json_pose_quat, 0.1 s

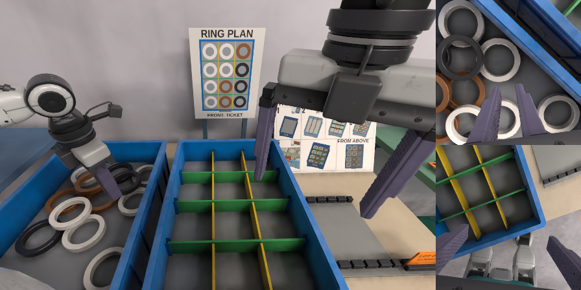R 371 16 1088, 0 0 -100, 0 -100 0, 128. L 317 432 910, 8 -2 -100, -18 -98 1, 24. Base. Camera 148 41 1291, 72 38 -58, 47 -89 0
{"right": {"position": [0.371, 0.016, 1.088], "rotation": [0.001, -1.000, 0.000, 0.000], "gripper": 0.128}, "left": {"position": [0.317, 0.432, 0.910], "rotation": [0.007, 0.995, -0.088, 0.040], "gripper": 0.024}, "base": [0.000, 0.000, 0.000]}

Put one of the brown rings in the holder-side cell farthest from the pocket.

{"left": {"position": [0.326, 0.479, 0.897], "rotation": [0.007, 0.994, -0.089, 0.056]}}
